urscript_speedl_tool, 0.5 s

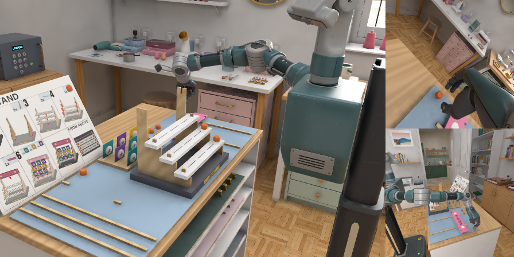R -22 556 1551, 1 100 -1, 22 1 97, 31, tips 15 24 124, 24 70 125, 6 70 125, -10 40 66, -21 39 59. Base. Camera 624, 2 40 92, 100 -4 0

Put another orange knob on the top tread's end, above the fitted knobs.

speedl(in_tool([0.010, 0.014, 0.040, 0.00, 0.00, 0.00]), a=5)
rq_move(171)
set_thumb([0.000, 0.000, 0.000])
set_index([0.000, 0.000, 0.000])
set_middle([0.000, 0.000, 0.000])
set_ring([0.000, 0.000, 0.000])
set_little([0.000, 0.000, 0.000])
set_base([0.000, 0.000, 0.000])
